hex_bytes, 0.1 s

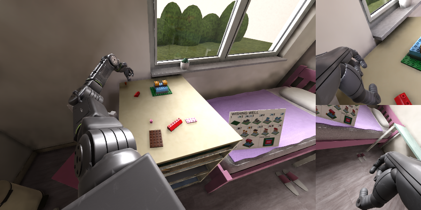R 571 414 -256, 0 100 0, 73 0 68, 22, tips 14 15 90, 13 63 92, 5 37 62, -8 34 55, -18 33 50. L -193 367 720, 33 94 1, -16 7 -98, 24, tips 13 -14 90, 14 -65 91, 5 -37 62, -8 -35 54, -18 -33 49. Base. Head 55 41. Camera 1301, 0 66 75, 100 0 0

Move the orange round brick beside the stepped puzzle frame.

800800800800800800B968008008008008008008008008008008008008008008007CF78F7BE8B28766CCB2E80080080080080080080080080080080D808800800800800800800800800
